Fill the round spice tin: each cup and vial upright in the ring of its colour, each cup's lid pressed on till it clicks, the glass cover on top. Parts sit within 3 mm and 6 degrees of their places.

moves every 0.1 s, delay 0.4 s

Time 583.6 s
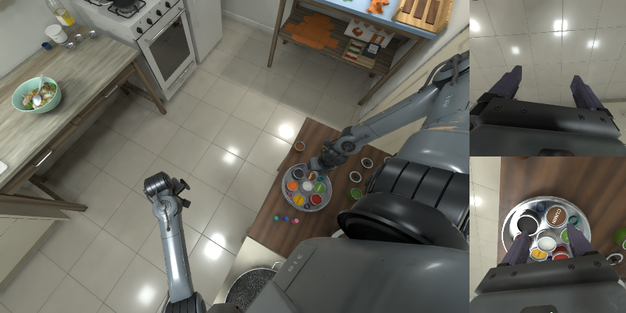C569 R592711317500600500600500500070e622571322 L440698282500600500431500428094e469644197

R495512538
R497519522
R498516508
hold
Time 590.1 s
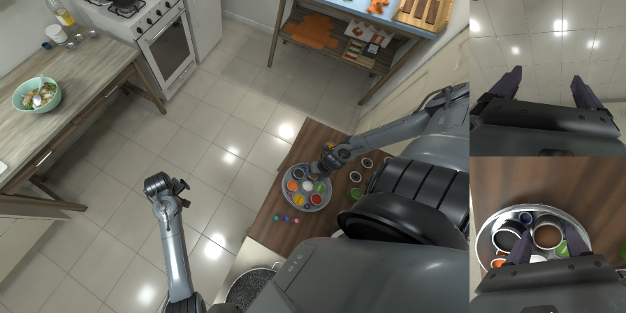C569 R598724314500600500600500500061e627584313 L440698282500600500431500428094e469644197

R527494534
R528499539
R529500540
R529500539
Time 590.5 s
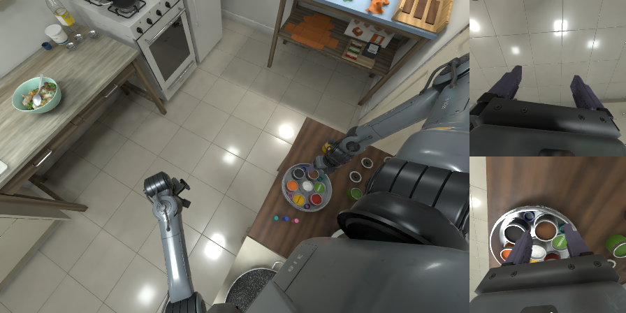C569 R602712319500600500600500501061e620568323 L440698283500600500431500428094e469644197

R529501537
R527503536
R523508531
R515514520
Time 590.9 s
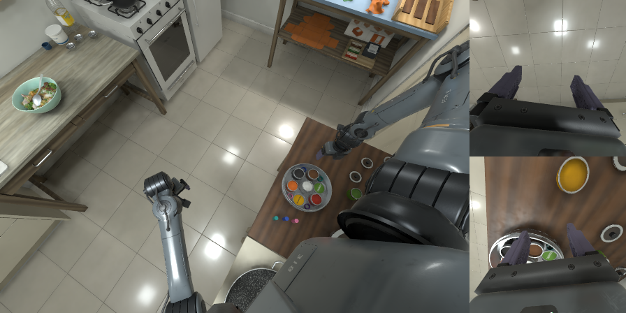C569 R615711336500600500600500500070e620567324 L440698282500600500431500428094e469644197

R507516509
R502510503
hold
hold
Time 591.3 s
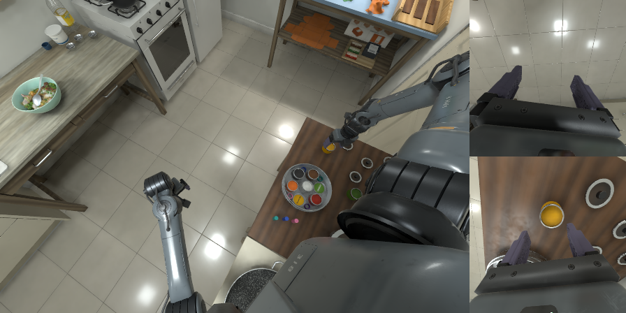C569 R625713350500600500600500501070e622572321 L440698283500600500431500428094e469644197

hold
R500511500
R501521500
R499521499
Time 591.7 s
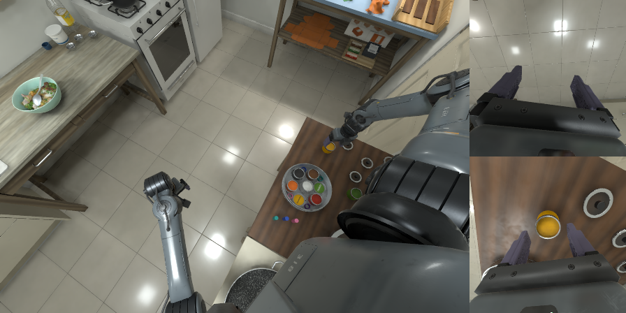C569 R627717352500600500600500501070e624580317 L440698282500600500431500428094e469644197

R499515500500500500477
R500508501
R500504500
hold
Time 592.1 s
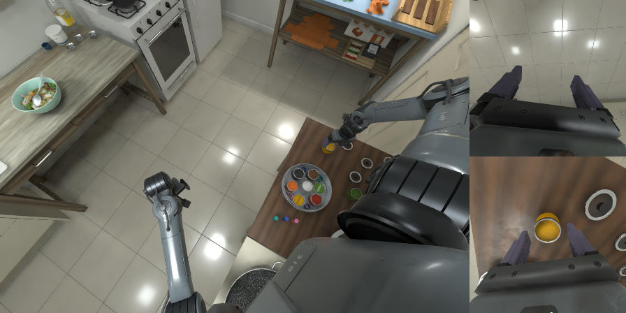C569 R627722352500600500600500500070e625586315 L440698282500600500431500428094e469644197

R500500500
hold
hold
hold
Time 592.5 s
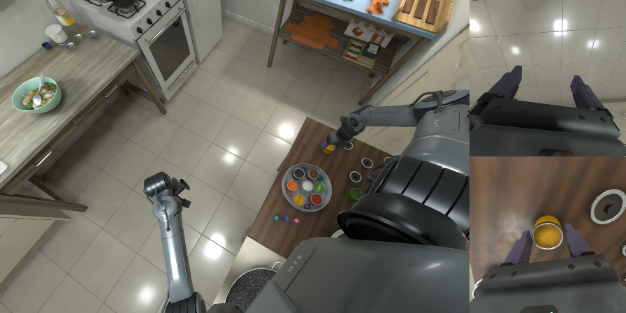C569 R627726352500600500600500500056e624591313 L440698282500600500431500428094e469644197

hold
R500487500
R498473497
R492466490
R483468476
R475478464
R471489457
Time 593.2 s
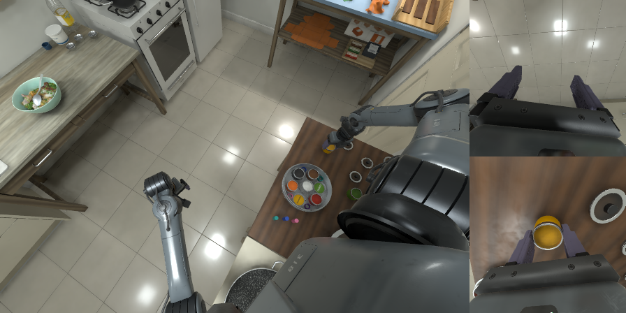C569 R626724352500600500600500500053e625589314 L440698282500600500431500428094e469644197

R470496455
R470499456
R470500456
R469500456
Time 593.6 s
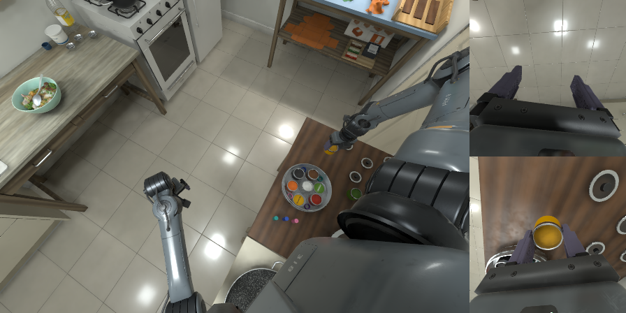C569 R620711342500600500600500500053e620568324 L440698283500600500431500428094e469644197

R469500456
R469500456
R469500456
R470500457
